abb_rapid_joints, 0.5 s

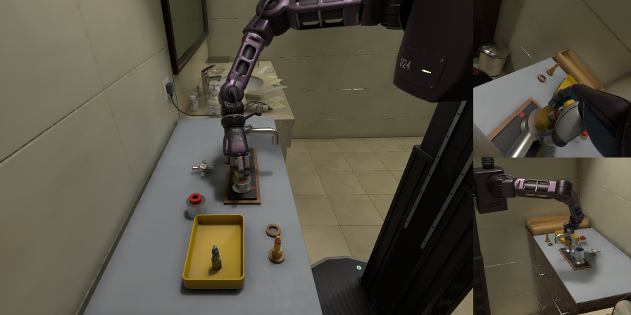R joints 89 35 -133 88 -35 28 96, 457 -94 913, -1 -1 -100, -3 100 -1, 46, tips 13 10 104, 20 69 105, 5 69 105, -9 34 56, -18 33 50. Torso joints 781. Base. Camera 504 477 1321, -5 -84 -54, -100 8 -3
MoveAbsJ [89.3,35.2,-132.7,88.1,-34.7,27.9,96.1], vmax, fine, tool0;
g_MoveTo 45.7;
Set_thumb [12.7,10.4,104.3];
Set_index [19.6,68.8,104.9];
Set_middle [5.5,68.7,104.9];
Set_ring [-8.6,33.8,55.6];
Set_little [-18.0,32.7,49.9];
Set_torso [781.4];
Set_base [0.0,0.0,0.0];

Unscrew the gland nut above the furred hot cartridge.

MoveAbsJ [88.9,35.4,-132.0,87.7,-34.8,29.1,94.8], vmax, fine, tool0;
g_MoveTo 35.9;
Set_thumb [12.7,15.4,104.2];
Set_index [19.6,63.7,105.0];
Set_middle [5.5,63.7,104.9];
Set_ring [-8.6,33.8,55.7];
Set_little [-18.0,32.3,49.6];
